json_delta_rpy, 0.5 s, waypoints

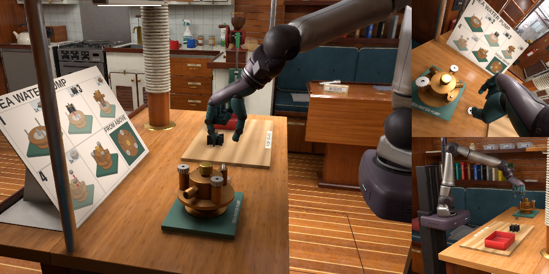R 501 235 153, -1 0 -100, 100 -1 -1, 21, tips 15 22 124, 15 72 126, 6 43 74, -10 40 66, -22 39 60. Base. Camera 342 964 432, 25 -90 -36, -96 -27 1

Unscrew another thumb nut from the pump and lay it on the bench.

{"arm": {"position": {"x": -10.1, "y": 83.0, "z": 4.9}, "rotation": {"roll": 0.0, "pitch": -0.5, "yaw": -44.8}, "grip": 0.21, "thumb": {"thumb_x": 0.0, "thumb_y": 1.0, "thumb_z": 0.0}, "index": {"index_x": -0.1, "index_y": -0.4, "index_z": 0.0}, "middle": {"middle_x": -0.1, "middle_y": 0.4, "middle_z": -0.6}, "ring": {"ring_x": 0.0, "ring_y": 0.0, "ring_z": 0.1}, "little": {"little_x": 0.4, "little_y": 0.2, "little_z": -0.4}}}
